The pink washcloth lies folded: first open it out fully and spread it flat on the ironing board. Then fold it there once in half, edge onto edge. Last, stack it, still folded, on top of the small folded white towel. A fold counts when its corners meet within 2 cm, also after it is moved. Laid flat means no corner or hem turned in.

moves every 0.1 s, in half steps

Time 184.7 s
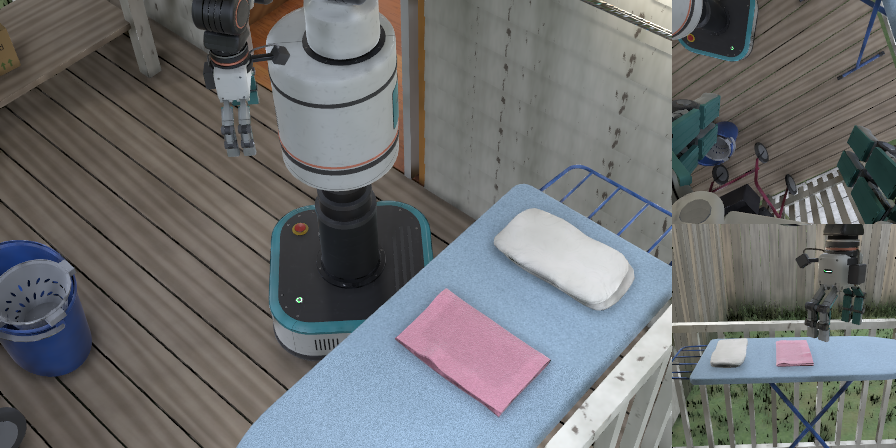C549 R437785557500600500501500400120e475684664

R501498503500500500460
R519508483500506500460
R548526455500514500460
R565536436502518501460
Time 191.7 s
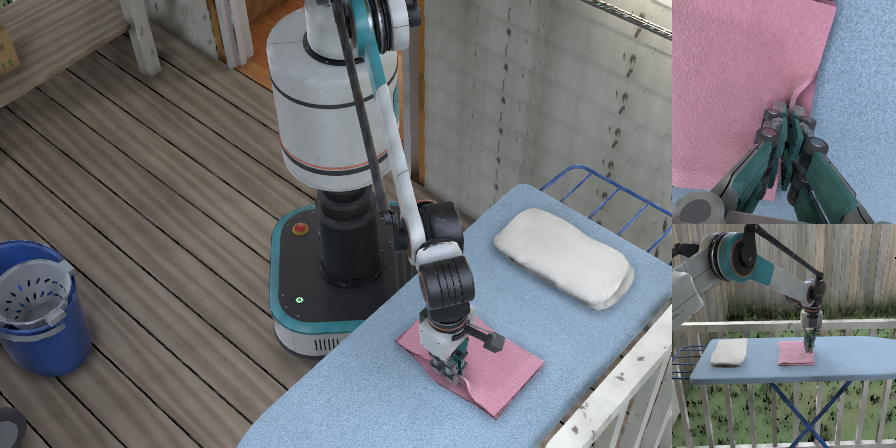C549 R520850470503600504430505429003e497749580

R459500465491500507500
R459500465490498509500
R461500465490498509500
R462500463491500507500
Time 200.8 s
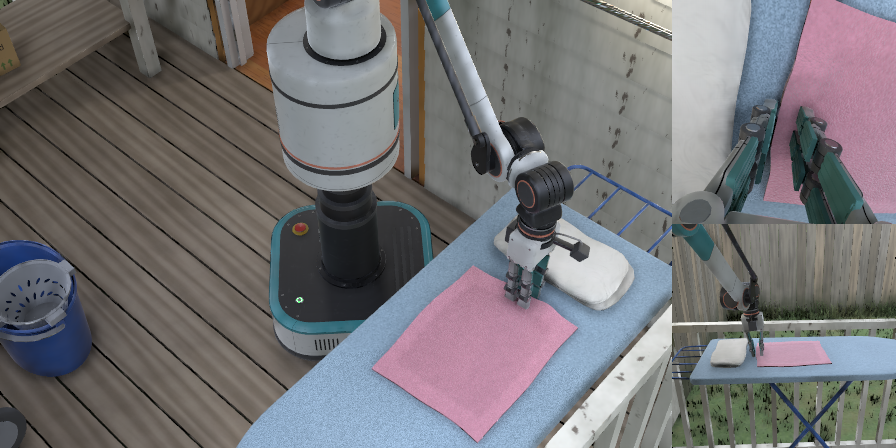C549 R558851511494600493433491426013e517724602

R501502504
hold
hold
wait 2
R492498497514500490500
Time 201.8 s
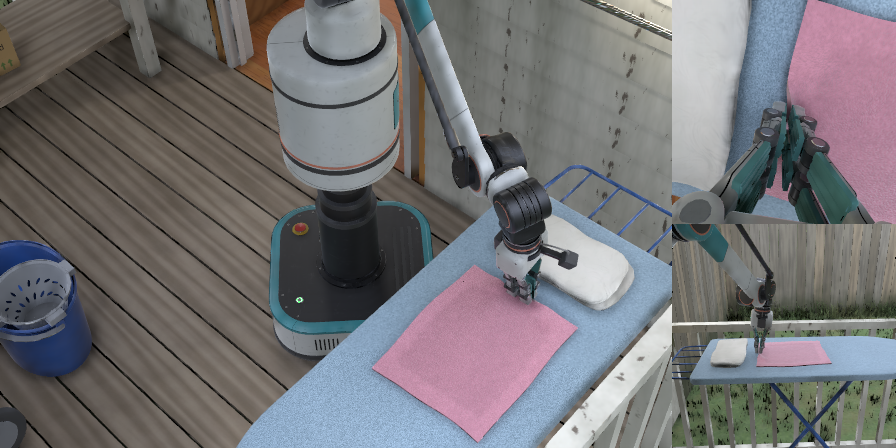C549 R556849510508599509434512426004e511727597

R482484490528500476500
R478476484524500479500
R471470473519500481500
R460470463510500489500
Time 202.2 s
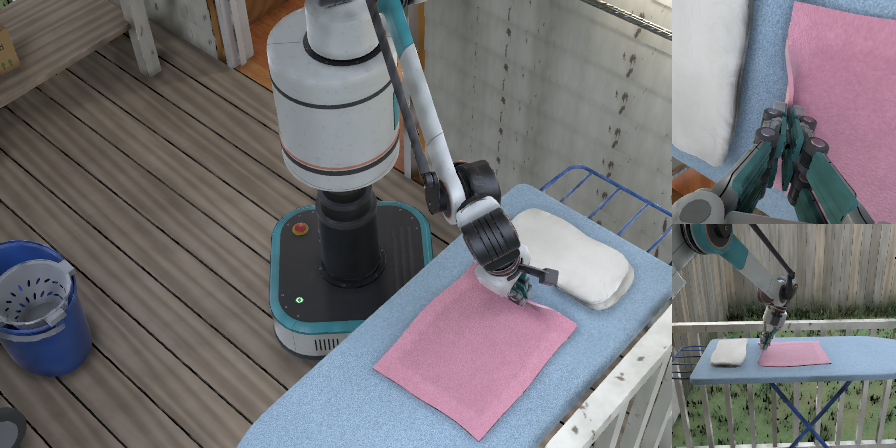C549 R552844505526592529438539432004e504734589

R455474454501500498500
R455476454488500509500
R457480459478500520500
R459484460472500524500
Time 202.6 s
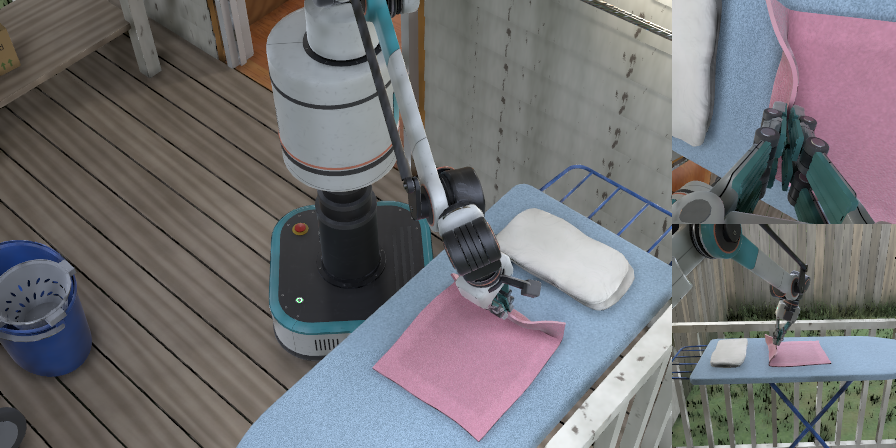C549 R542839495521595523436531429004e501735588

R460488458472500524500
R449490446475500523500
R440492436476498521500
R435494433482498515500
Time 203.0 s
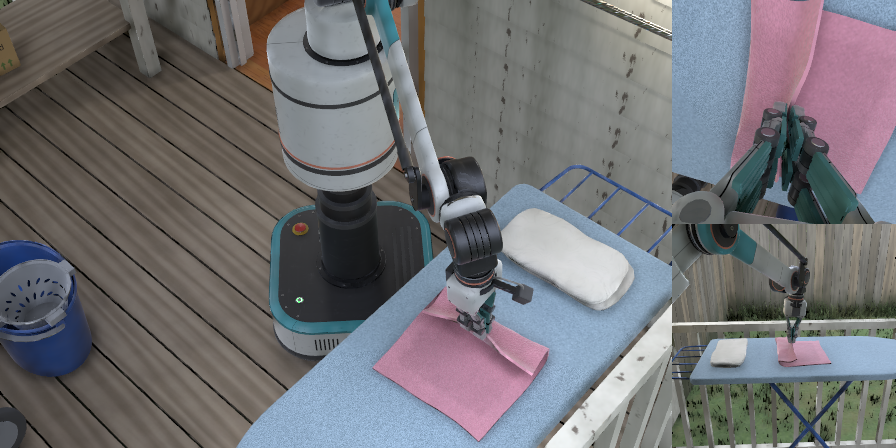C549 R531838483505600506434507425003e501734589

R436496435488500511500
R438500436
R440502436
R439504438
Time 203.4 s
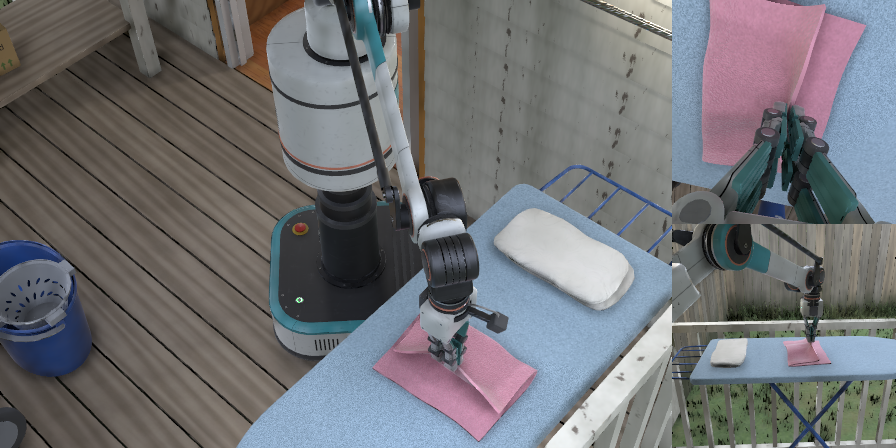C549 R520838470500600501434501425003e496744582

R443510444
R462528463
R482542485
R494530498
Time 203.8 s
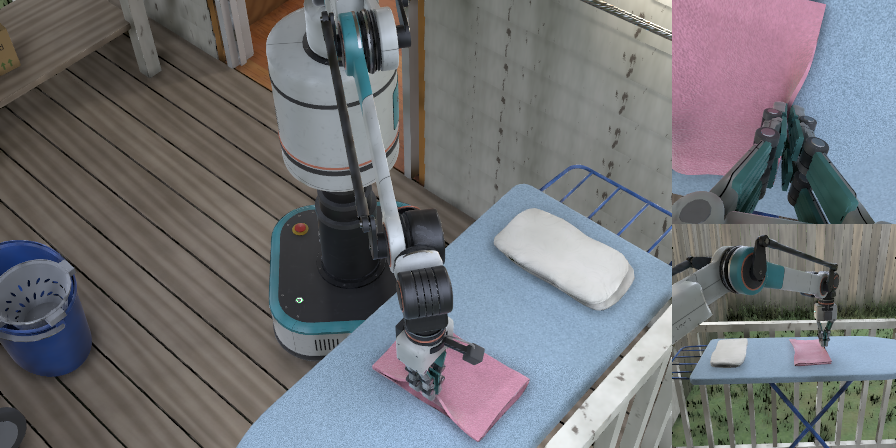C549 R510845459500600501434501425003e493756577

R499508502497500501500
hold
hold
hold
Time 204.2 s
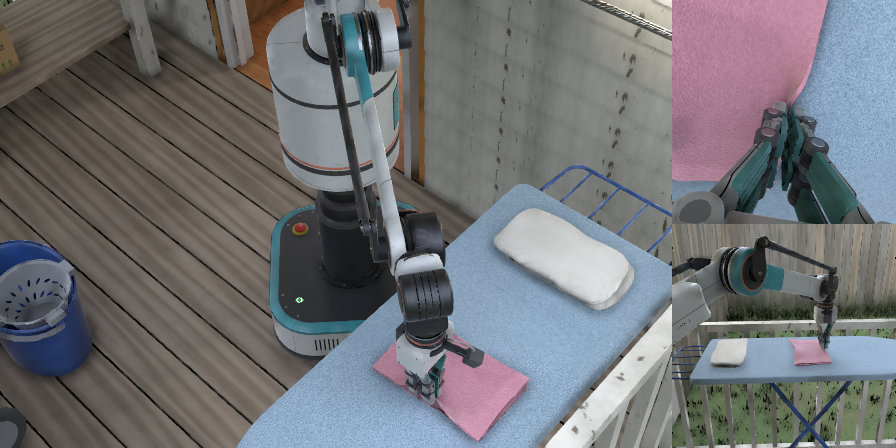C549 R510846459500600500434500425003e493757577

hold
R499498502
hold
R499498502
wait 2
R499498502500500500531
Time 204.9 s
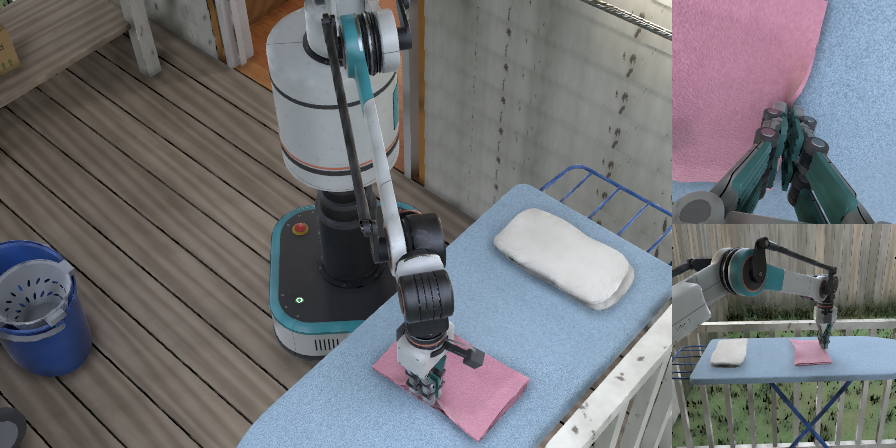C549 R510846459500600500434500425003e493757577

hold
hold
hold
hold
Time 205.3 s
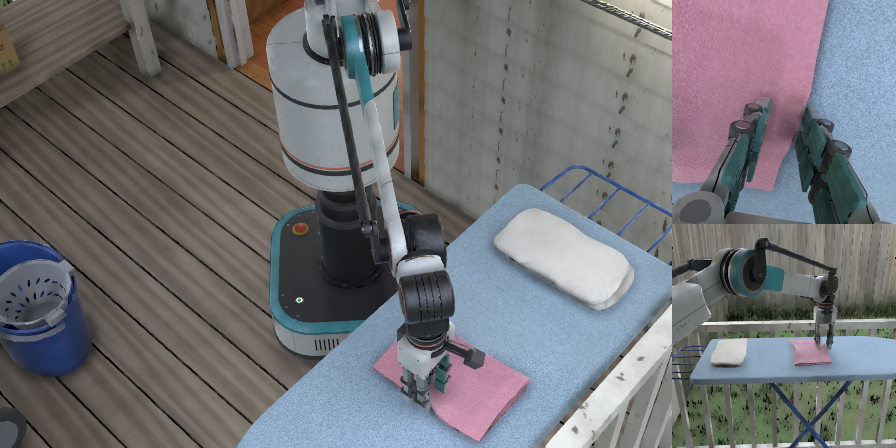C549 R510846459500600500434500425035e493757577

hold
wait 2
R499484504
R498462506
R499450521
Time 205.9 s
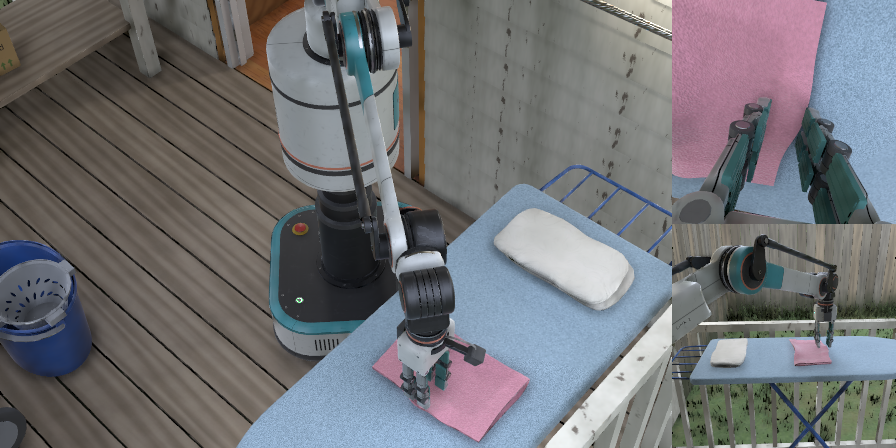C549 R510844459500600500434500425035e493755577

R501452547500502500500
R508462568497502501500
R515472577497502503500
R523482580494502504500
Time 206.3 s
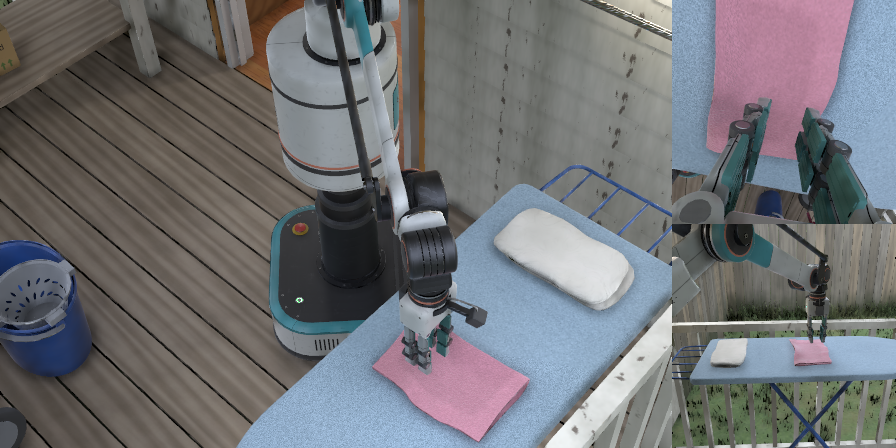C549 R512835472499600498433498426035e494735587

R530488578490500509500
R532490577490500511500
R534492578490500511500
R526494560492500510500
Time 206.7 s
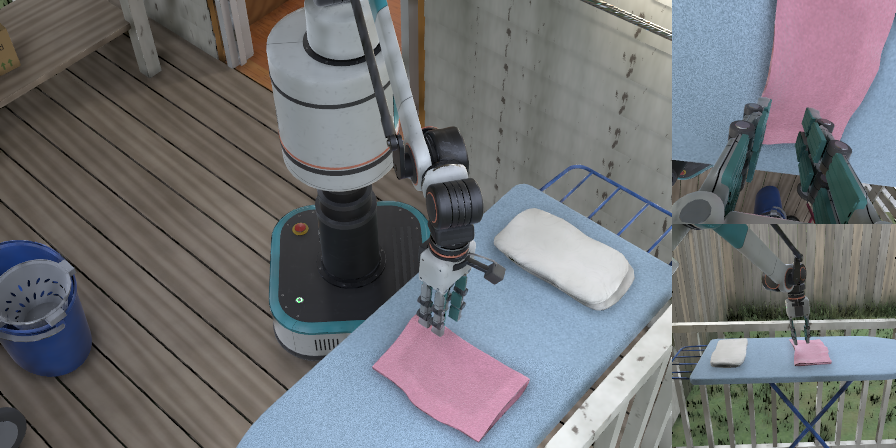C549 R519833489491599490433487427035e498719599

R511494529
R501496504500500500500
R496498499
hold
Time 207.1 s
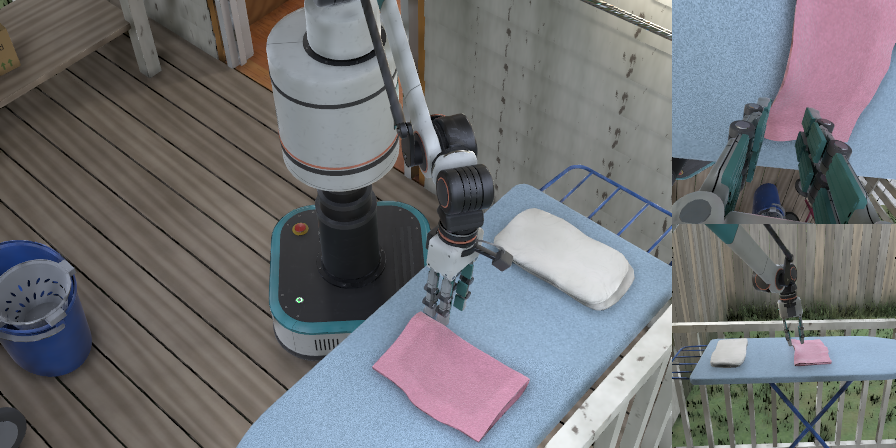C549 R521833493489599488433484427035e499716602

R507506492
R523526470
R537540456
R540544453
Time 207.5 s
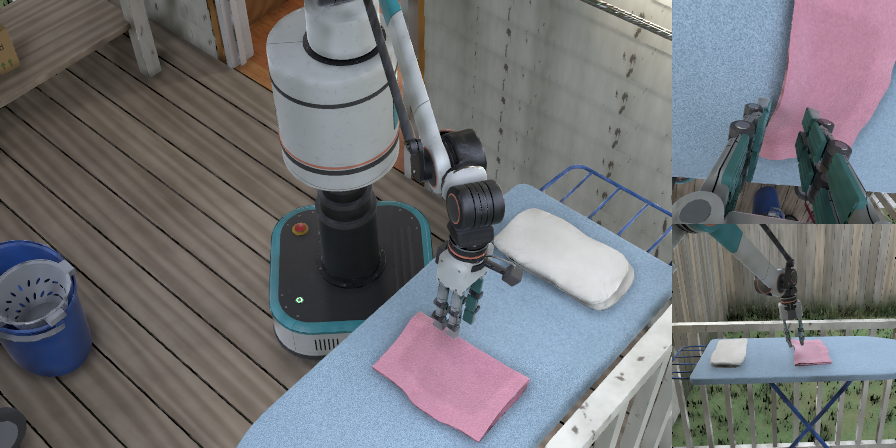C549 R526839487489599489433484427035e502724596

R530544464
R515544482
R505538493
R500528500
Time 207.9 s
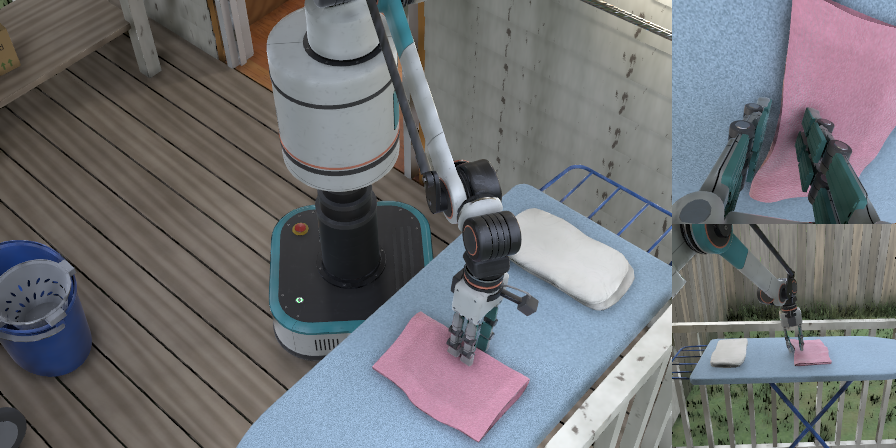C549 R530849481489599489433484427035e505734590

R499516502
hold
hold
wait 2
R497500501500502500465
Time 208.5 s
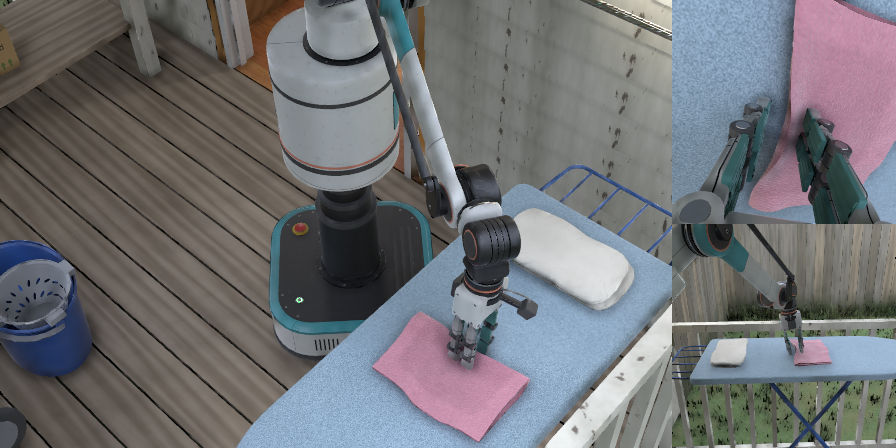C549 R531851481489599488433484427035e506735589

hold
hold
R499500504501500498500
hold
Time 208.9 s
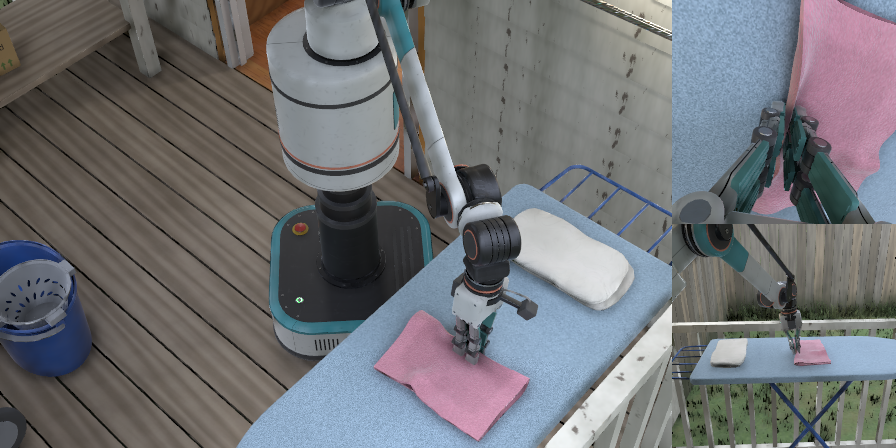C549 R530851481489599488433484428007e506735590

hold
hold
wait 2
R510478514506500494500
R520454526513500488500
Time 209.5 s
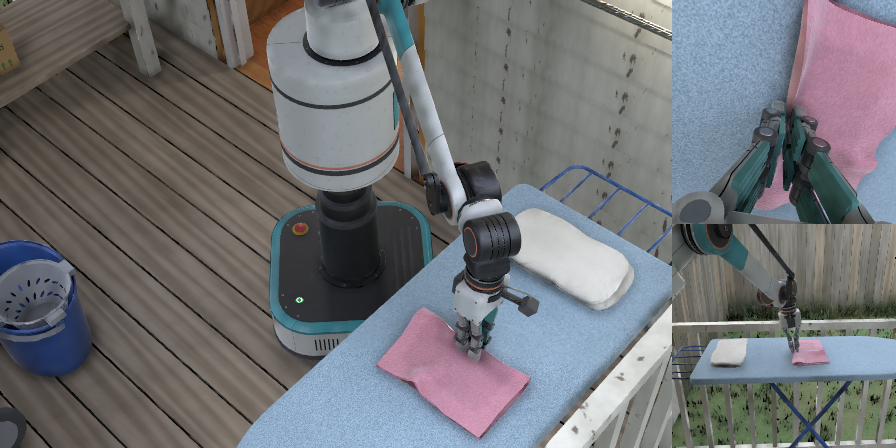C549 R532848483492599491432488427005e506734590

R526444535515500486500
R527446537513500488500
R539452546509500493500
R549458553503500497500
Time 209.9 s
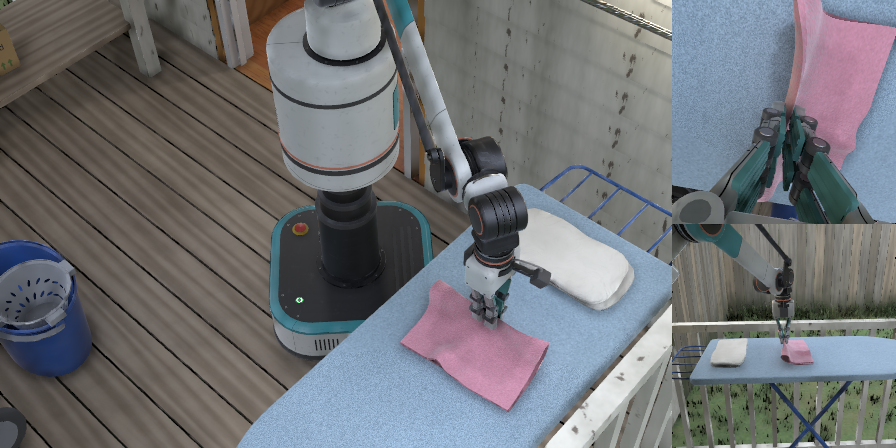C549 R539839490499600499432498427005e505727595

R558464559
R559468561497502501500
R558472563497502503500
R558476563497500503500
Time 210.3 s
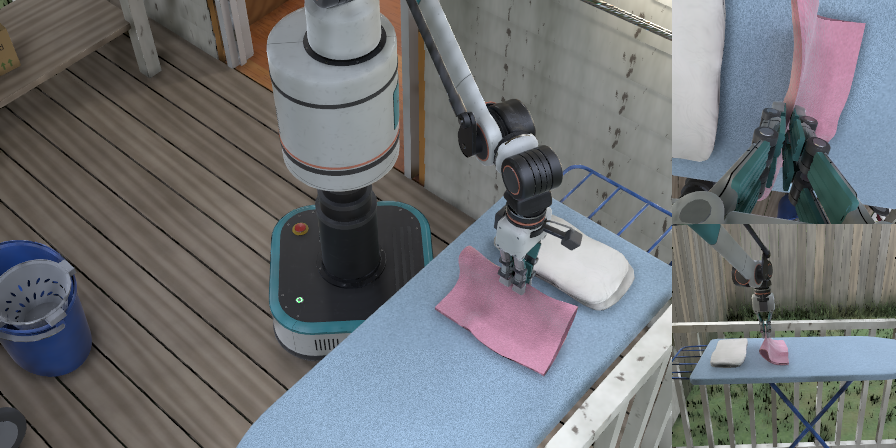C549 R554831505497600497431495427005e510718604

R559482561497500503500
R559486561497500503500
R558490563496500505500
R556496564494500504500
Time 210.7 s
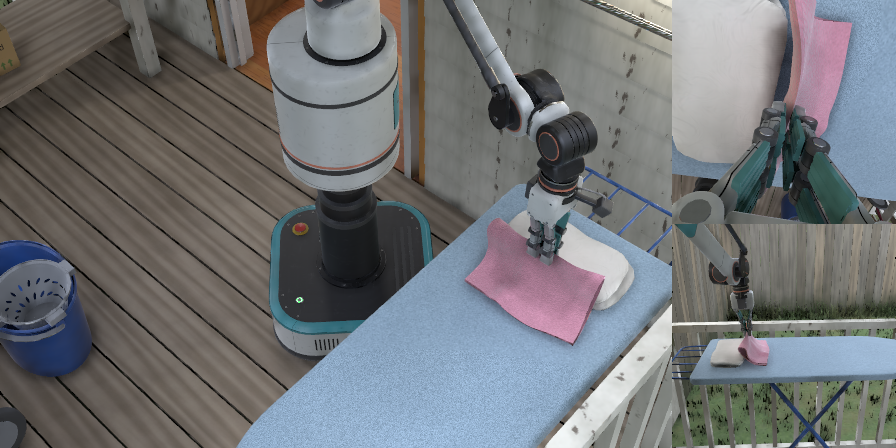C549 R567830518493600493432491428005e516713612

R556498564494500504500
R555502562494500504500
R548508555494500506500
R542512549494500506500
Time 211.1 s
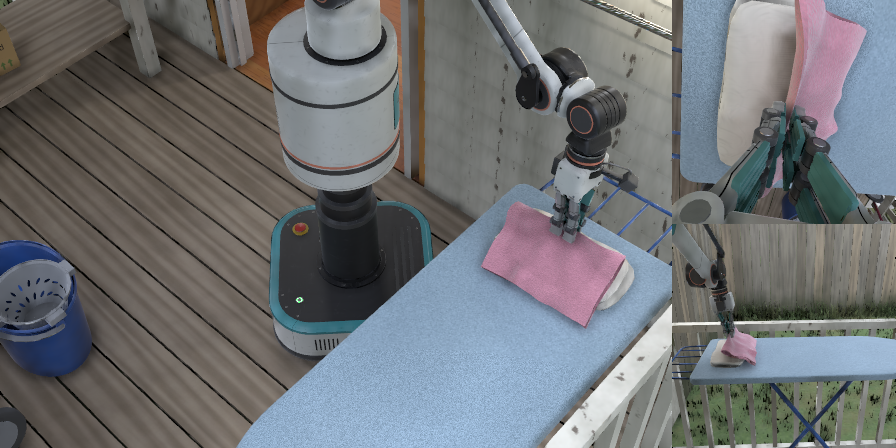C549 R579831531489599489432484428005e522711619

R536516542494500506500
R532520537494500506500
R530524536494500506500
R529524533494500506500
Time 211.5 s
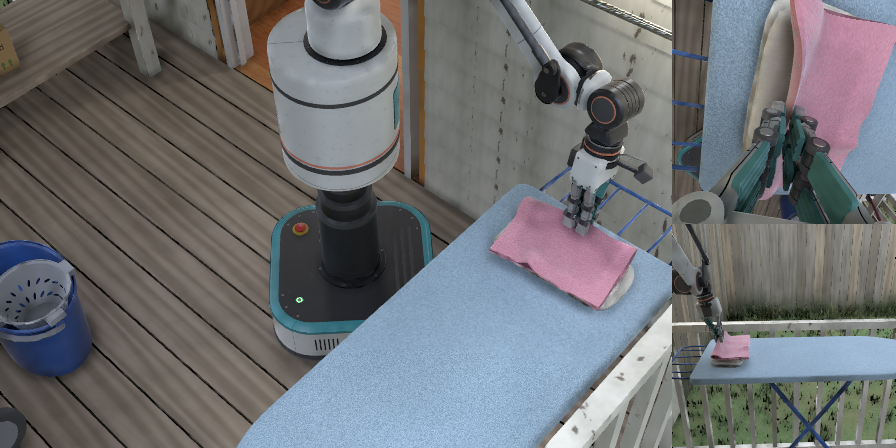C549 R586837539485597484433478429005e527712622

R518512521
R504500508
hold
hold
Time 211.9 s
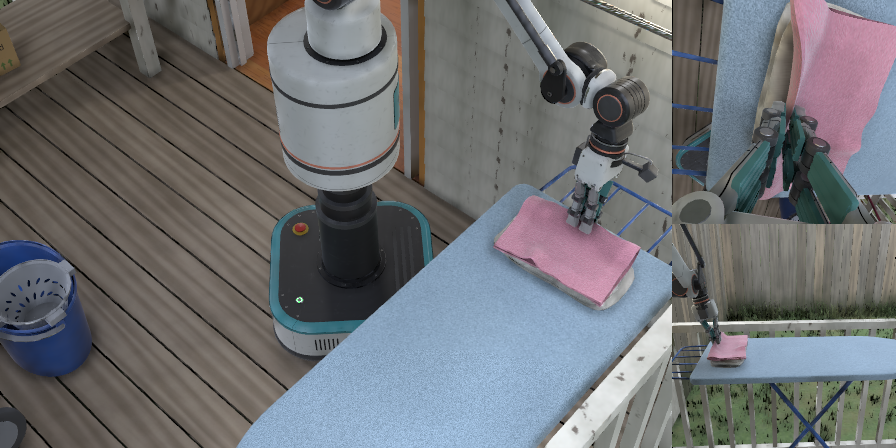C549 R588838541484597483433477429005e530713622

R499498502497500501500
hold
R497496501500500500540
R497496501500500500540
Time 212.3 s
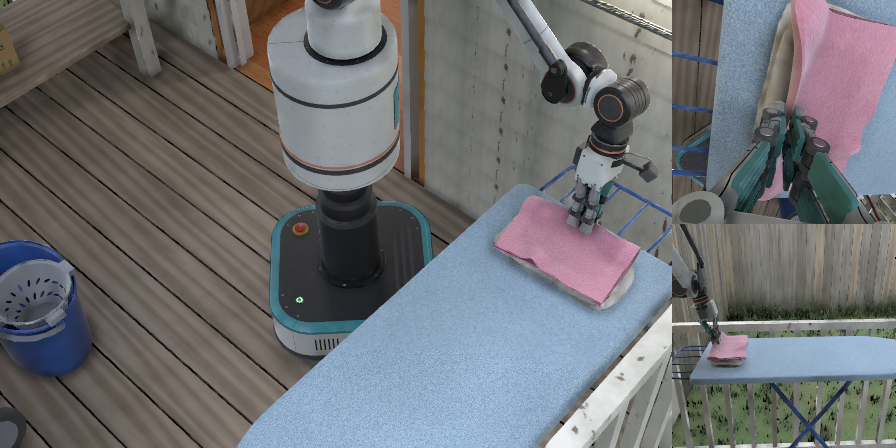C549 R588838541484597483433476429005e530713622

R497496501500500500540
R499496504500500500540
R497496503500500500540
R497496501498500499540
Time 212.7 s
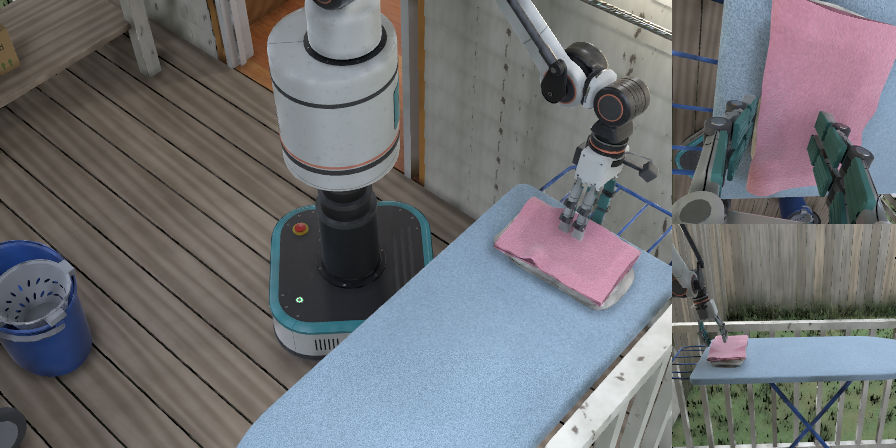C549 R588838541483597483433476429062e530713622

R497496501498500499540
R499496502500500500540
R499498502500500500519
hold
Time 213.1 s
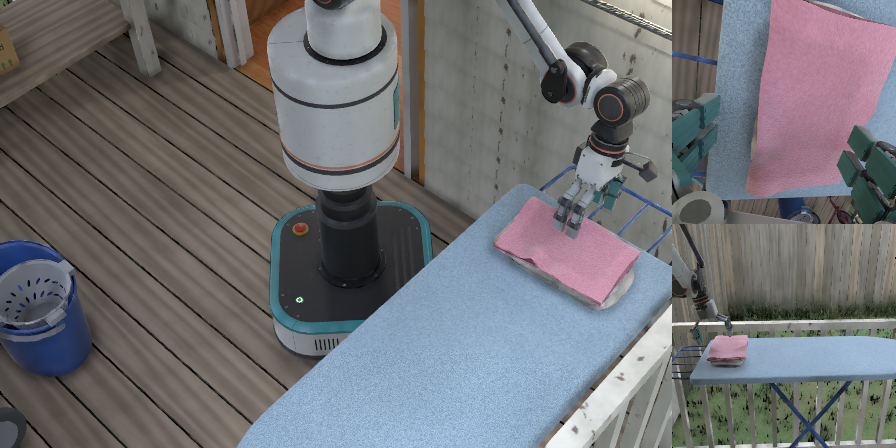C549 R588838541484597482433476429119e530713622

hold
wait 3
R501482504
R503458510
R502440518
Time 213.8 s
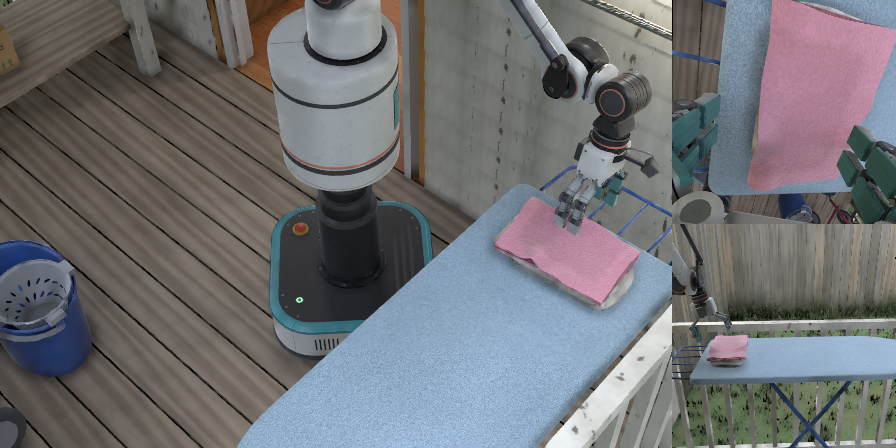C549 R589834541484597482433476429119e529711624

R499434527502500501500
R494428536
R490420545
R485414554
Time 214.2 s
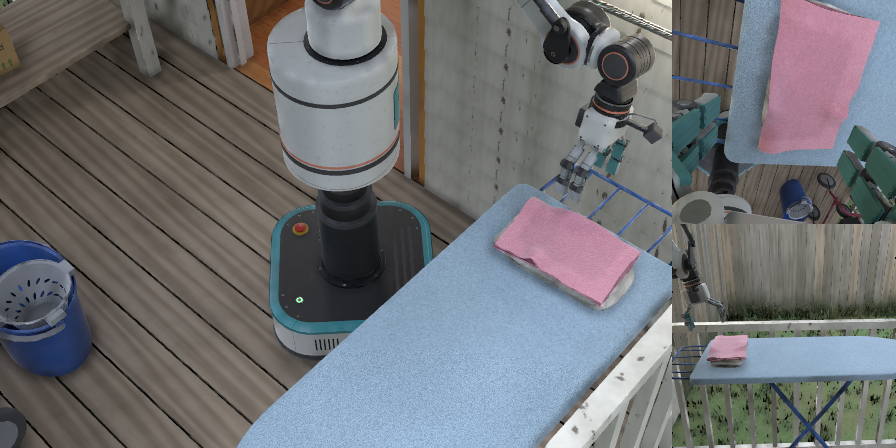C549 R588819549483597483434476429119e523703633

R483412555
R485432542
R493466521
hold
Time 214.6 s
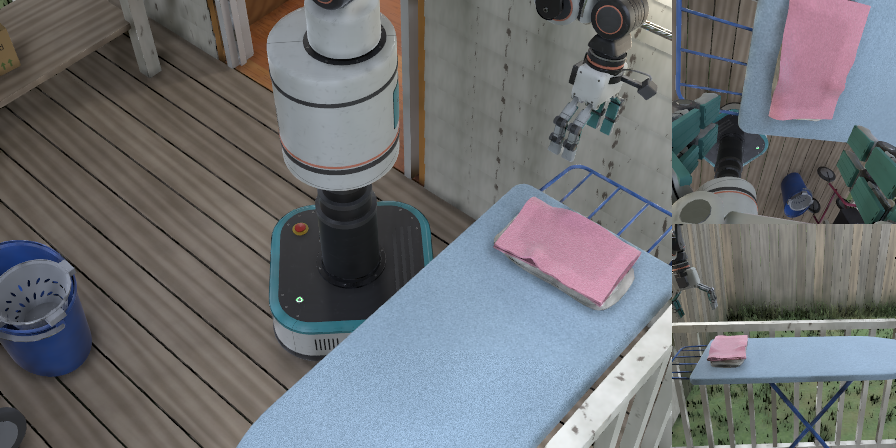C549 R585805557483597483433476429119e515696642

hold
hold
hold
hold
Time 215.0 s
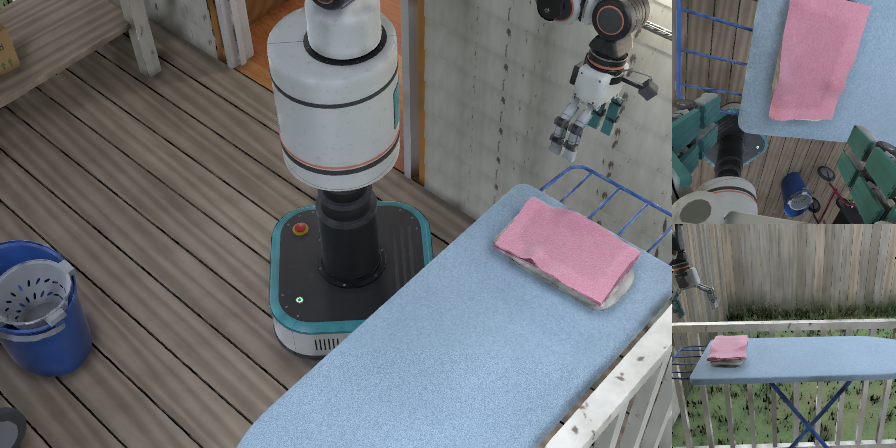C549 R586805557483597483434476429119e516696641

R497496503
hold
R497496503
hold
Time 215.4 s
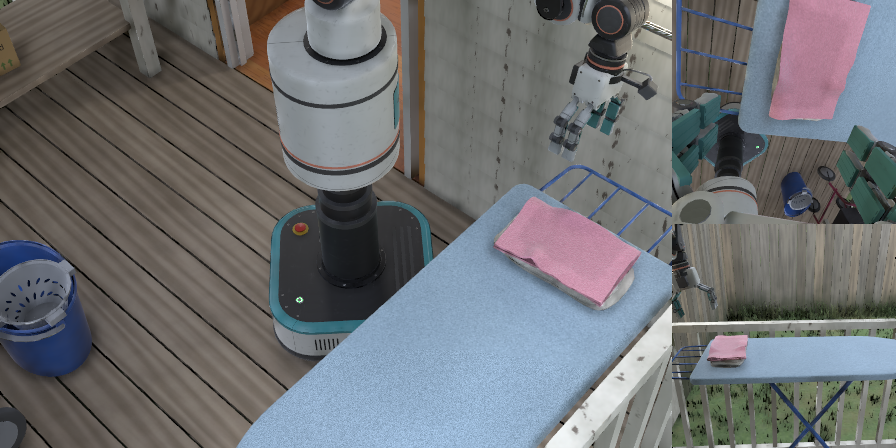C549 R585805557483597483434476429119e515696642

hold
hold
hold
hold
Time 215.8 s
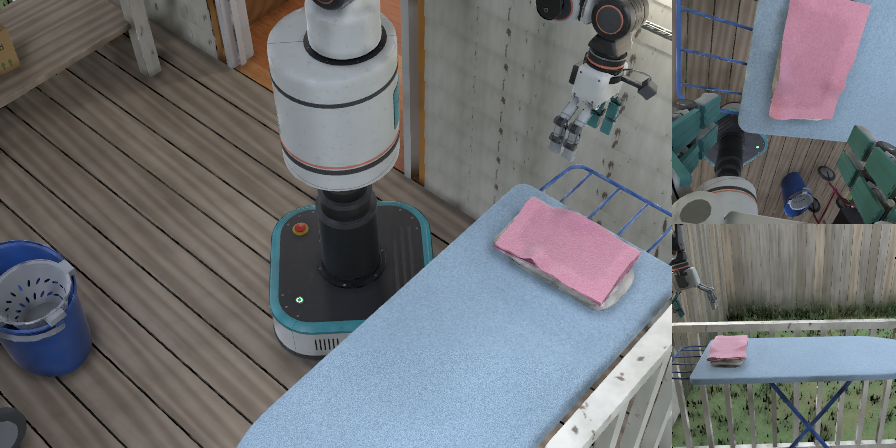C549 R585805557483597483434476429119e515696642

done
